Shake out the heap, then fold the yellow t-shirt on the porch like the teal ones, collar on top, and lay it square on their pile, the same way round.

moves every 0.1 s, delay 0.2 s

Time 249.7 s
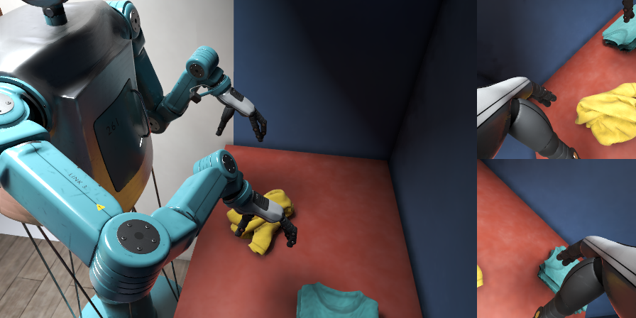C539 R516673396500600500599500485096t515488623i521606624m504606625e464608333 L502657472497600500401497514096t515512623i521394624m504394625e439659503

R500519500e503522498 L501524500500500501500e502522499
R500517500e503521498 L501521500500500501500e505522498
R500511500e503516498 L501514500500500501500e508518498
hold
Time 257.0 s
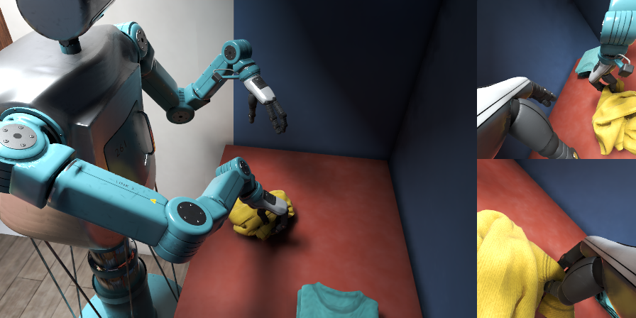C539 R525702431500600500599500489000t517540623i521554626m503548623e476633367 L520655484514598484435521573096t515512623i521394624m504394625e453664523

R499452500499499494500i497471485
R498452500499499493500t503536480
R498452500500499493500t503537480i497471485
R498452500499499493500m503490494
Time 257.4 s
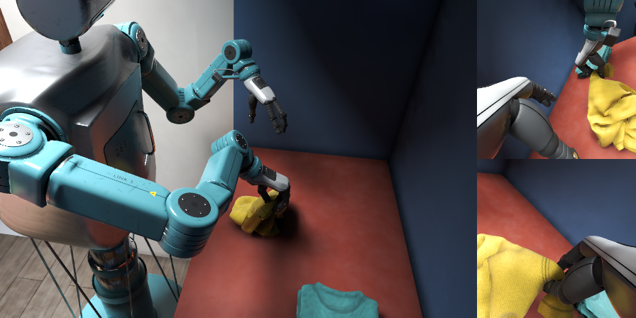C539 R525681431506600500599494490000t517539623i521553626m503546624e479624363 L520655484514598484435521573096t515512623i521394624m504394625e453664523

R499452499499499492500e504479495
R498452499499498492500t504538480m503489494e503478496
R498452499499498492500i497470484e504465497
R498452499499499492500t504538479e503462497
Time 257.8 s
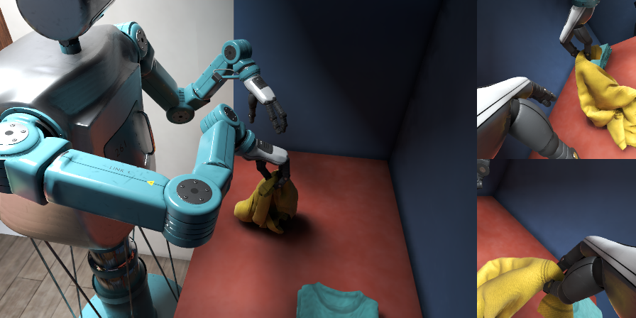C539 R524660431517599499598483492000t517539624i521553626m503546624e482614360 L520655484514598484435521573096t515512623i521394624m504394625e453664523

R498452499500499493500e501467498
R498452499500499493500e499463498
R498452498499499492500e497461496
R498452498499499492500
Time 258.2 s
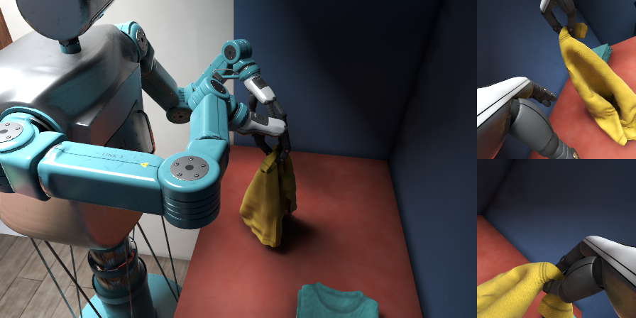C539 R524639430529596499596471494000t517539624i521553626m503547625e483600358 L520655484514598484435521573096t515512623i521394624m504394625e453664523

R498452498500499492500e494467496
R499452498500499492500e491463498
R498452498499498493500e490466498
R498453498499498493500
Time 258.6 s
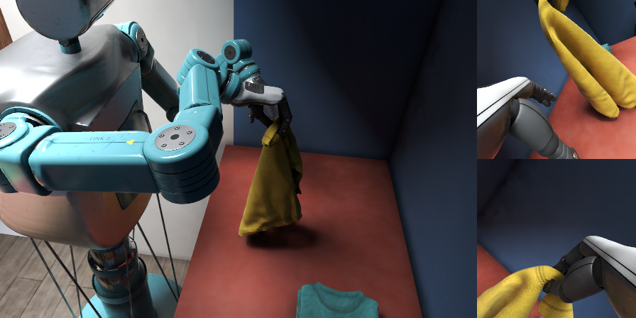C539 R523618429540592499592460496000t517539624i521553626m503547625e481585357 L520655484514598484435521573096t515512623i521394624m504394625e453664523

R498453498500499492500
R498452498500499492500
R498457498499499493500
R498467498499499494500
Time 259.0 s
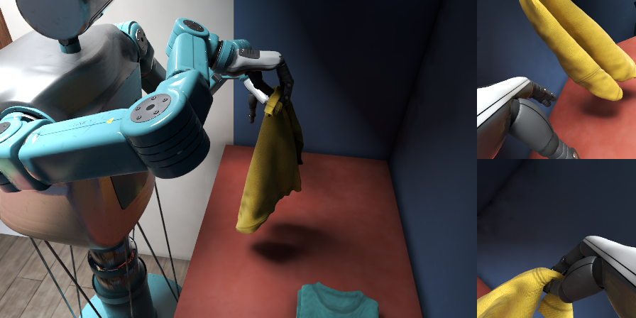C539 R523601429548587499587452498000t517539624i521553626m503547625e477572356 L520655484514598484435521573096t515512623i521394624m504394625e452664523

R499479499
R500491499500500498500
hold
hold
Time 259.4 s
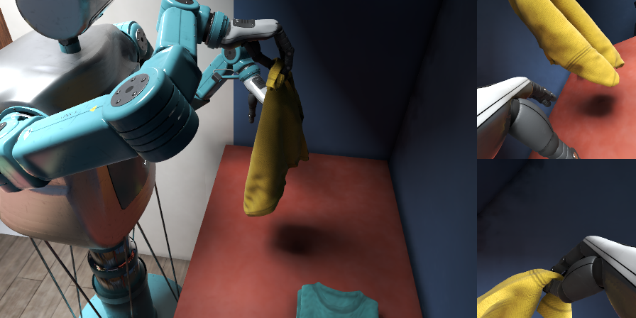C539 R522584428557582499582443500000t517539624i521553626m503547625e473565355 L520655484514598484435521573096t515512623i521394624m504394625e452664523

hold
hold
hold
hold
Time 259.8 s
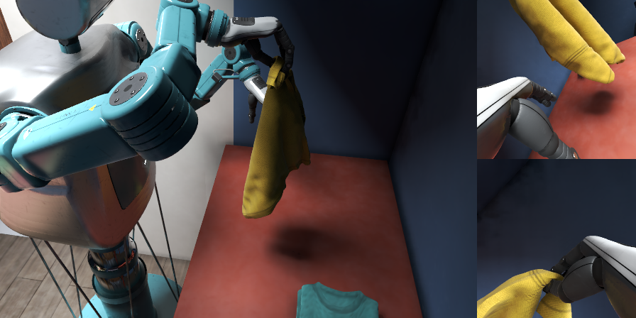C539 R522583428557582499582443500000t517539624i521553626m503547625e473565355 L520655484514598485435521573096t515512623i521394624m504394625e452664523

hold
hold
hold
hold
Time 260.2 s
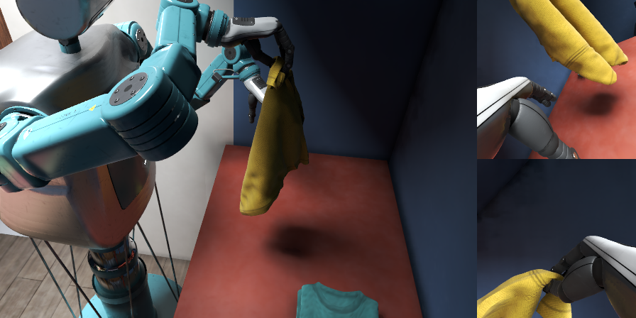C539 R522583428557582499582443500000t517539624i521553626m503547625e473565355 L520655484514598485435521573096t515512623i521394624m504394625e452664523

hold
hold
hold
hold
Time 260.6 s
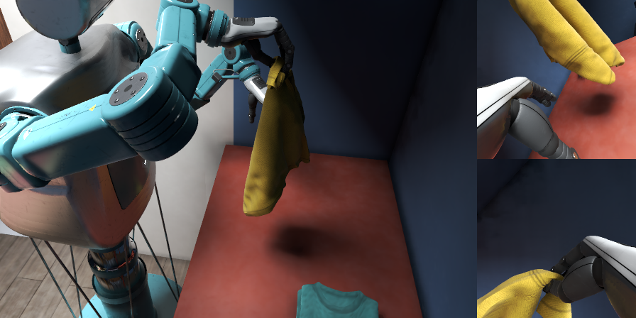C539 R522583428557582499582443500000t517539624i521553626m503547625e473565355 L520655484514598485435521573096t515512623i521394624m504394625e452664523

hold
hold
hold
hold
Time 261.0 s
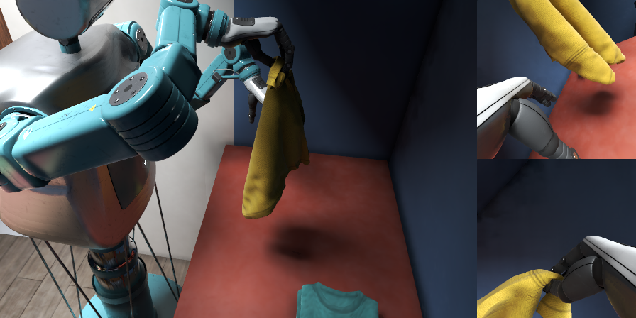C539 R522583428557582499582443500000t517539624i521553626m503547625e473565355 L520655484514598485435521573096t515512623i521394624m504394625e452664523

hold
hold
hold
hold
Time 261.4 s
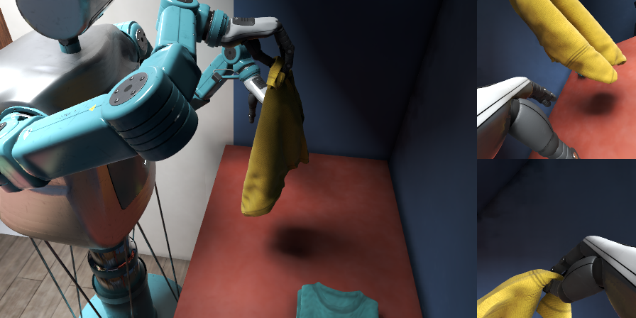C539 R522583428557582499582443500000t517539624i521553626m503547625e473565355 L520655484514598485435521573096t515512623i521394624m504394625e452664523

hold
hold
hold
hold
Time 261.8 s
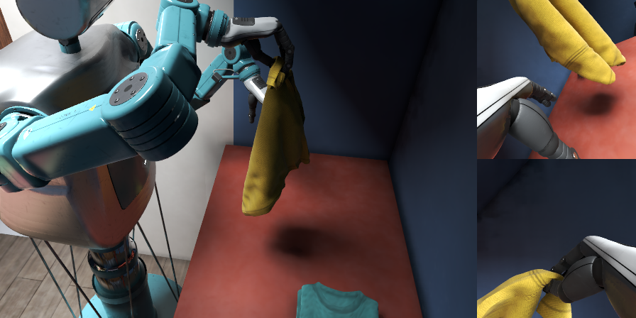C539 R522583428557582499582443500000t517539624i521553626m503547625e473565355 L520655484514598485435521573096t515512623i521394624m504394625e452664523

hold
hold
L500500498497499502500
L500500495494498504500
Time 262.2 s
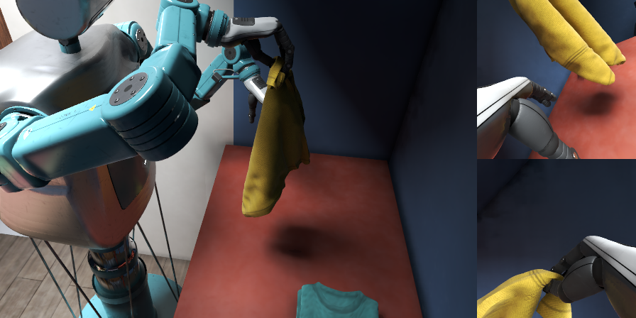C539 R522583428557582499582443500000t517539624i521553626m503547625e473565355 L520655484514598485435521573096t515512623i521394624m504394625e452664523

L500500492490496506500
L499500490488494507500
L499500490487494508500
L499500490487494509500
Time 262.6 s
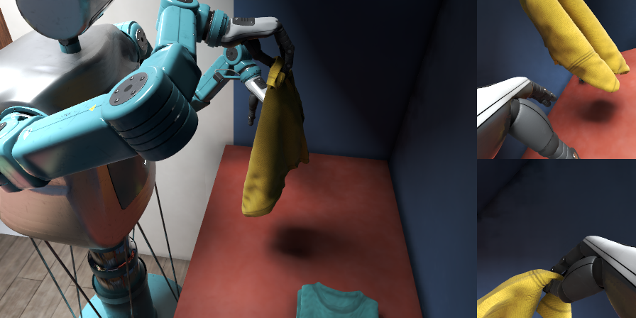C539 R522583428557582499582443500000t517539624i521553626m503547625e473565355 L520655481508596474430524568096t515512623i521394624m504394625e452665521

L499500491486494509500
L499500491486494508500e495508483
L499500492487494508500
L499501493487494508500
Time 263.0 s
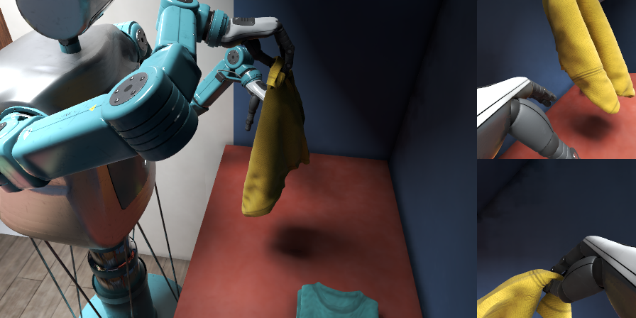C539 R522583428557582499582443500000t517539624i521553626m503547625e473565355 L519655477500591458422526557096t515512623i521394624m504394625e451667516

L499501495486493508500e490504494
L499501496486493508500e488503501
L499501497487494509500e489503499
L500501498487494509500e489503499
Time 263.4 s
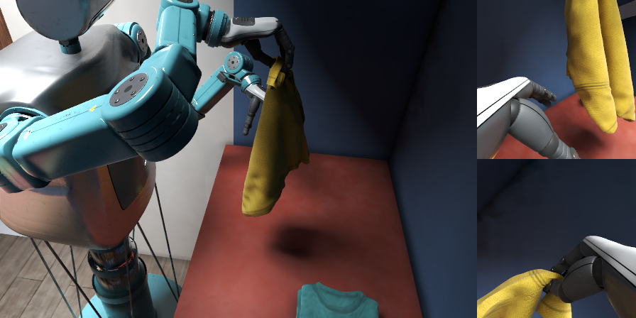C539 R522583428557582499582443500000t517539624i521553626m503547625e473565355 L519655473495580441414527544096t515512623i521394624m504394625e448670510

L500502497486494508500e487503503
L499502497486494508500e485503506
L499501498487494508500e485502504
L499501498487494508500
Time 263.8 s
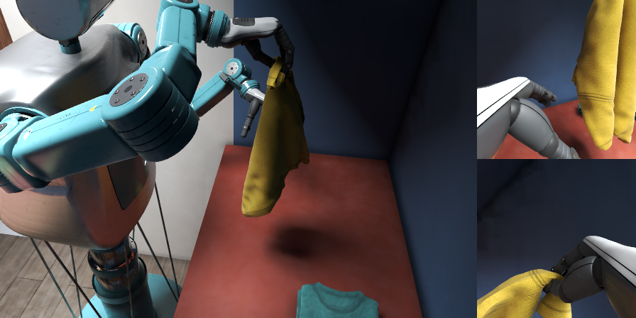C539 R522583428557582499582443500000t517539624i521553626m503547625e473565355 L518655471492564424407523529096t515512623i521394624m504394625e443671511

L499502498486494508500e486503498
L499502498486494508500e484502503
L499502499487494509500e484501505
L499502499487494509500e484500504
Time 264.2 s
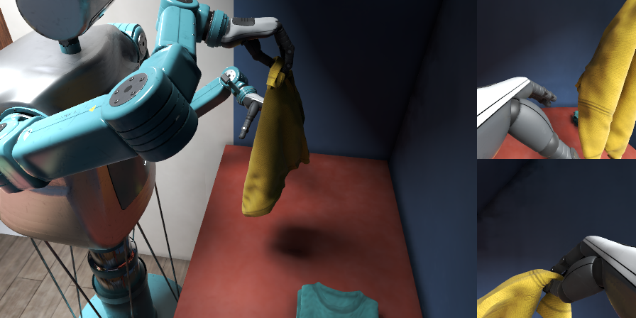C539 R522583428557582499582443500000t517539624i521553626m503547625e473565355 L518655470492546412403516517096t515512623i521394624m504394625e437672511

L499502499486493508500e483500504
L499502499486493508500e483500504
L499502499489495507500e487500503
L500501500493497505500
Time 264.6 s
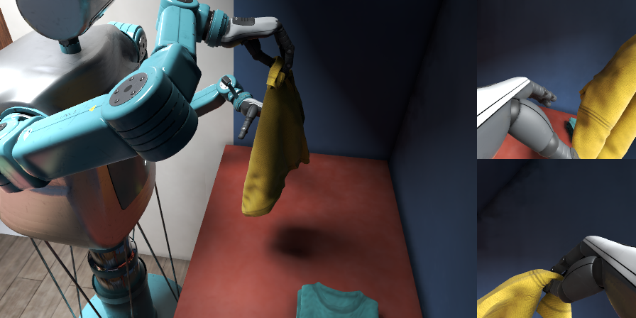C539 R522583428557582499582443500000t517539624i521553626m503547625e473565355 L518655469497527404400505505096t515512623i521394624m504394625e430673513

L500500500496498502500e496499501
L500500500
hold
hold
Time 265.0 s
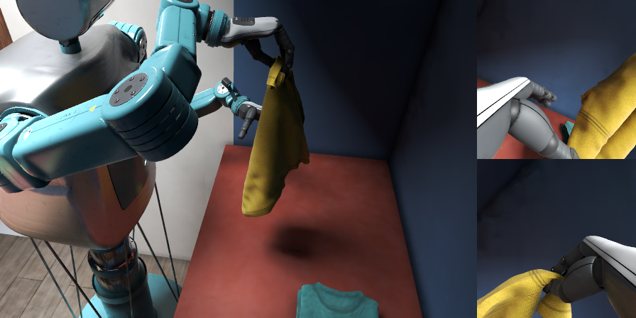C539 R522583428557582499582443500000t517539624i521553626m503547625e473565355 L518655469500517401400500500096t515512623i521394624m504394625e426673514

L497501495500497500500
L495501489500493500500e483501495
L493501482500488500500e476501492
L493501476500486500500e474501487
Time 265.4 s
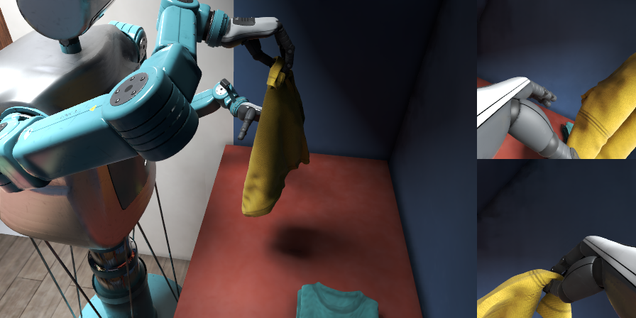C539 R522583428557582499582443500000t517539624i521553626m503547625e473565355 L517655468503517402400500497096t515512623i521394624m504394625e425673513

L496501472500489500500e483500489
L500501471500494500500e495500495
L503502475e503500499
L504502481e507500502
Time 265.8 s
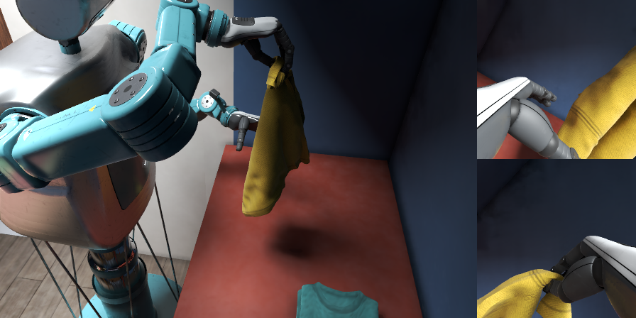C539 R522583428557582499582443500000t517539624i521553626m503547625e473565355 L516655457519518403402500481096t515512623i521394624m504394625e416673509

L502501489e505500502
Le502501501
hold
hold
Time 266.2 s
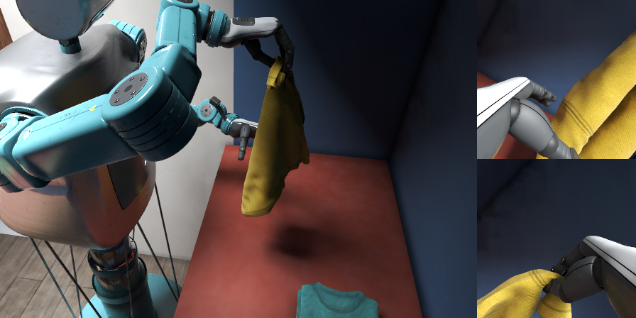C539 R522583428557582499582443500000t517539624i521553626m503547625e473565355 L517656450520517404402500480096t515512623i521394624m504394625e417673509

L501500499m500501500
L503500494t500497501i500502501e505500501
L506501488t500489503i500507502m500504501e509500502
L506501488t500496501i500504501m500505500e510500502
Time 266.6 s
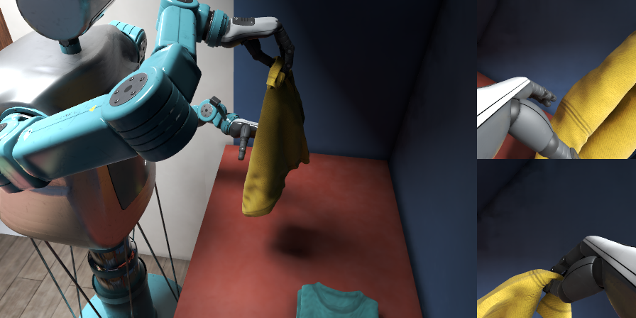C539 R522583428557582499582443500000t517539624i521553626m503547625e473565355 L517656450520517404402500480096t515512623i521394624m504394625e418673509

L505500491t500493501i500506501e508501500
L502500495t500484502i500512502m500506500e504501500
L501500498t500499500i500501500m500501500
Lt500506499i500496499
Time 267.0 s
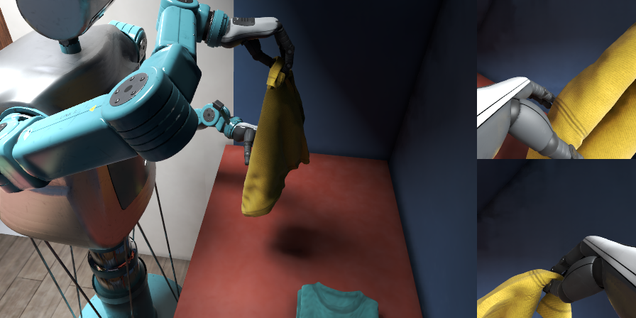C539 R522583428557582499582443500000t517539624i521553626m503547625e473565355 L519656446520517404402500480090t515505625i521400626m504399625e421673509

Lt500507498i500496498m500502500
Lt500497499i500505499m500508500
Lt500491500i500511500m500512500
Lt500490500i500512500m500512500
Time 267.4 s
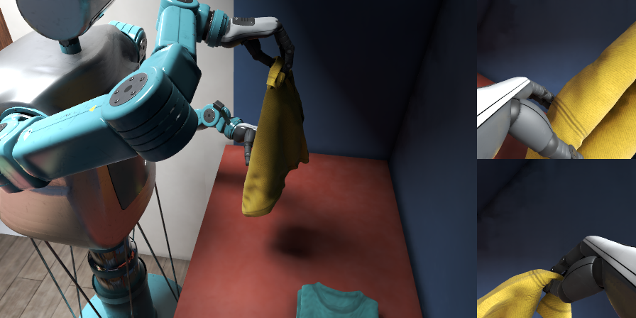C539 R522583428557582499582443500000t517539624i521553626m503547625e473565355 L520656445520517404402500480086t515503625i521403626m504402626e422673509

Lt500490500i500512500m500512500
Lt500491500i500511500m500511500
Lt500491500i500505500m500505500
Lt500502500i500501500m500501500
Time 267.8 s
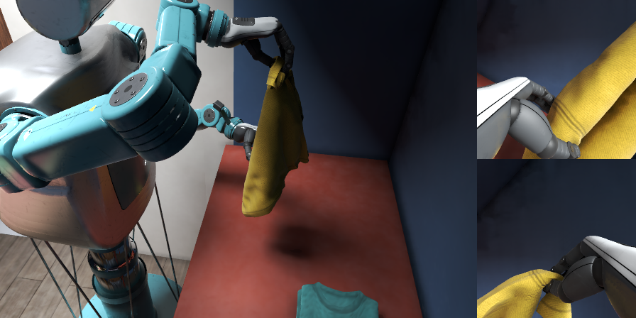C539 R522583428557582499582443500000t517539624i521553626m503547625e473565355 L520656445520517404402500480059t515491625i521418625m504417626e422673509

Lt501487498i500511498m500506498
Lt502472494i499521496m500512497
Lt503461488i499526493m500516496
Lt503468488i499522493m500516497
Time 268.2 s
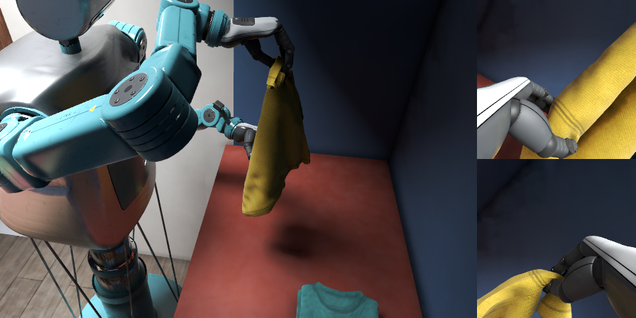C539 R522583428557582499582443500000t517539624i521553626m503547625e473565355 L520656445520517404402500480048t516486625i521424625m504422625e422673509

Lt502480492i500516495m500514498
Lt501484493i500515495m500510498
Lt502482492i500517494m500508499
Lt502480490i499520492m500507499
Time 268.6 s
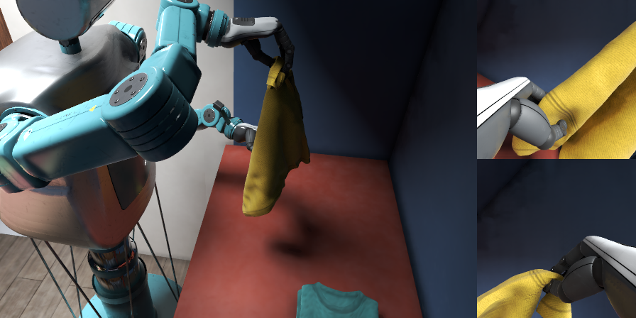C539 R522583428557582499582443500000t517539624i521553626m503547625e473565355 L520656445520517404402500480000t517457619i521443622m504443621e422673509

Lt502479490i498521492m500506499
Lt502477488i498522490m501507498
Lt503475488i498523490m501507498
Lt503474487i497523489m501508497
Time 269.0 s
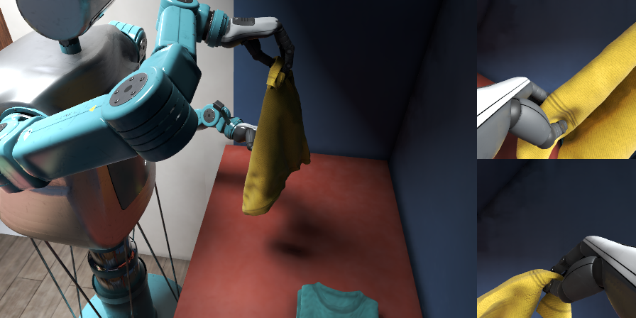C539 R522583428557582499582443500000t517539624i521553626m503547625e473565355 L520656445520517404402500480000t517457620i522445624m504448622e422673509

Li499524488m500508497
Lt503472485i498526487m500509496
Lt503472485m500510496
hold
Lt503471484i497526486m501510495
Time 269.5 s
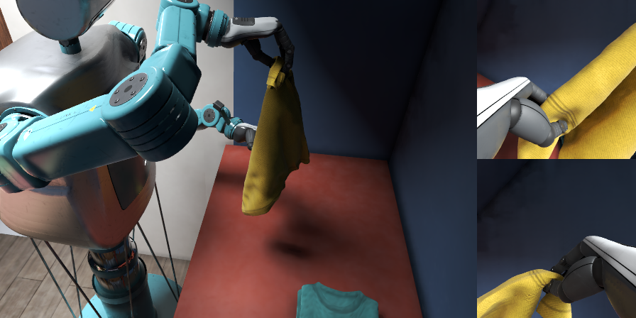C539 R522583428557582499582443500000t517539624i521553626m503547625e473565355 L520656445520517404402500480000t517457621i521445625m505449623e422673509

Lt503470484i497527486m501510495
hold
hold
Lt503469483m498511494
Li497528486
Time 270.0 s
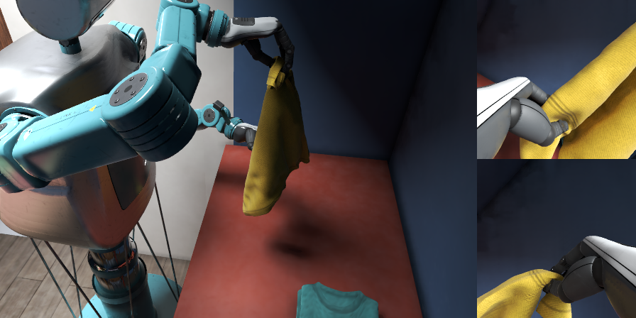C539 R522583428557582499582443500000t517539624i521553626m503547625e473565355 L520656445520517404402500480000t518458622i522446626m507450624e422673509

hold
Li497528485
Lt503468482i497528485m500511494
hold
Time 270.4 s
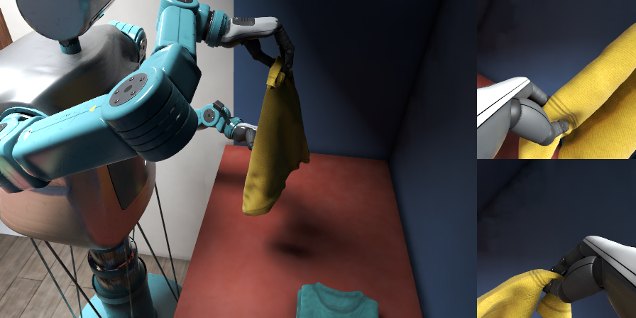C539 R522583428557582499582443500000t517539624i521553626m503547625e473565355 L520656445520517404402500480000t518458622i521446626m505451624e422673509

hold
Lt503468482i497529484
hold
hold
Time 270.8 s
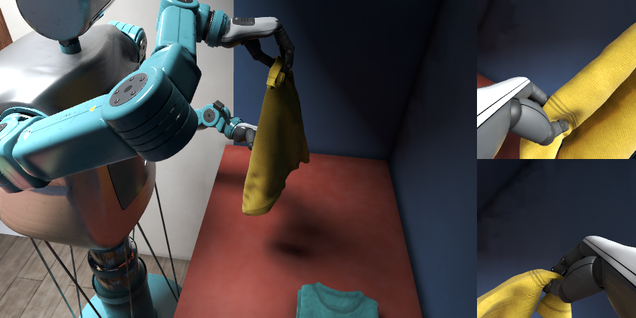C539 R522583428557582499582443500000t517539624i521553626m503547625e473565355 L520656445520517404402500480000t518458622i521446626m503454623e422673509

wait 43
R504500496 L504497504503499499500
R508500492 L510494508507499497500
R512501487500501500500 L516489512511498495500
R514502484500502500500 L520486515513498494500
R516503482500502499500 L521484515514498494500
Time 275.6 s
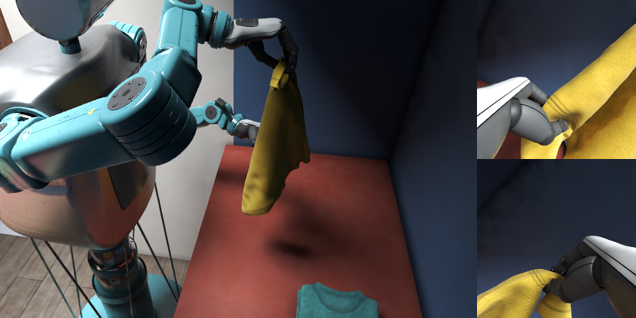C539 R525583425557582499582443500000t517539624i521553626m503547625e473566353 L522655448521523405402504479000t517457622i521446626m503453623e424673510

R516504483 L522483515515497494500
R515504484501501499500 L521482514515497494500
R514505484500502499500 L520481514515497493500
R514506485500502499500 L519481513515497493500i497530484
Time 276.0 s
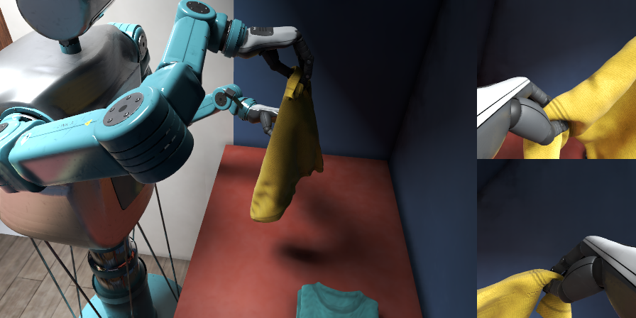C539 R531584418558581498581442498000t517539624i521553626m503547625e472568348 L532648455528540413404517478000t517457622i522446626m503454623e435672513

R513506486 L518480513515497494500
R512507487500501499500 L517480512515498494500
R511508487500502499500 L517480512515498494500
R510508488 L516479512515497493500
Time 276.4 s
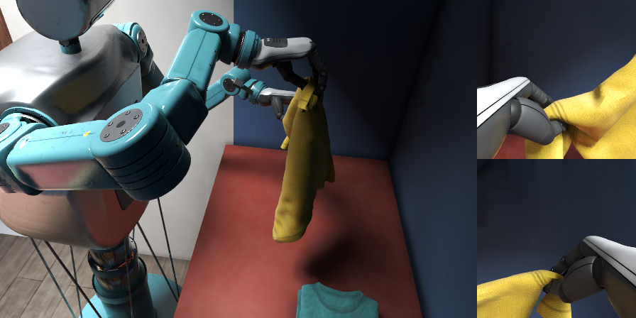C539 R537587412559581497581441496000t517539624i521553626m503547625e472571344 L540640461535556425407531479000t517457622i521445627m503454623e448668517

R510508489500502500500 L514478511515497493500
R509509490500502500500 L513478509515497494500
R508510491500502499500 L512477509515498494500
R507510492 L511477508515498494500t503469483
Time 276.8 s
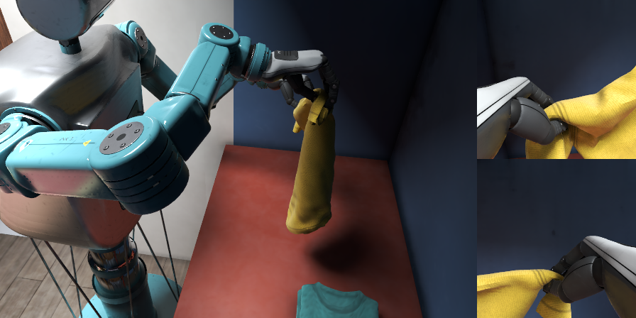C539 R542590407559581495580441493000t517539624i521553626m503547625e471574341 L547632466544567440411544484000t517456622i521445627m503454623e459662521

R505511494500501499500 L510477508515497493500
R505512495500502499500 L509476506515497493500m502509495
R505512495 L509476506515498494500i496532484
R504512496500502500500 L508476505514498494500t503469482
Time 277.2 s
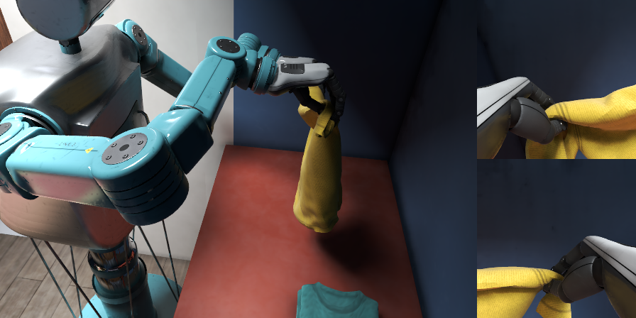C539 R544594404560580494579440492000t517539624i521553626m503547625e471577339 L552623470551573456416553491000t517456622i522445627m503453623e469655523

R504512498 L507476504514498493500m499511494
R503512499500501499500 L506476502515498493500
R503512500500502499500 L505476501515497494500
R502510500 L504480501512498495500
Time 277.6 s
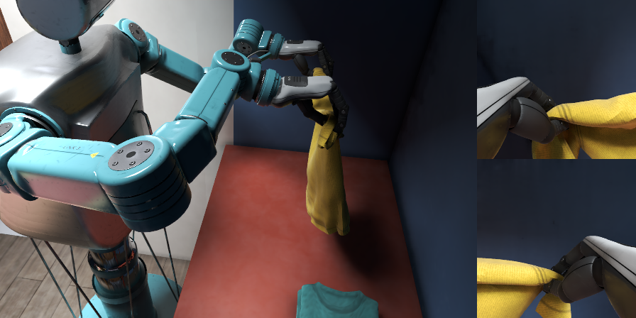C539 R546600402560580492579439490000t517539624i521553626m503547625e472580339 L556612473561576476422563502000t519457622i523445627m506453624e478646524

R502508500 L503486501508499496500
R501504501 L502493501504499498500
hold
L500499499
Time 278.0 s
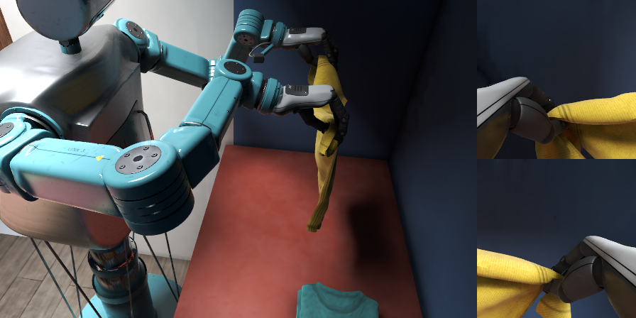C539 R547604402560579491578439489000t517539624i521553626m503547625e473582340 L558605474566574490426567511000t519457622i523445627m506453624e483639524

hold
hold
hold
hold
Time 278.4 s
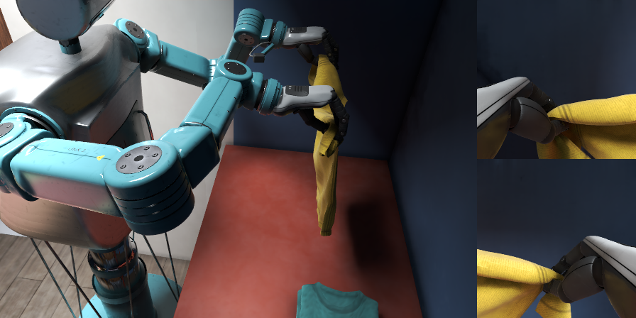C539 R547604402560579491578439489000t517539624i521553626m503547625e473582340 L558604474566574490426567511000t519457622i523445627m506453624e484639524

hold
hold
hold
hold
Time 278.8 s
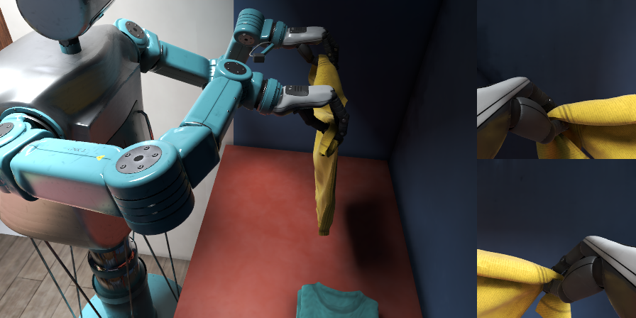C539 R547604402560579491578439489000t517539624i521553626m503547625e473582340 L558604474566574490426567511000t519457622i523445627m506453624e484639524

hold
hold
hold
hold
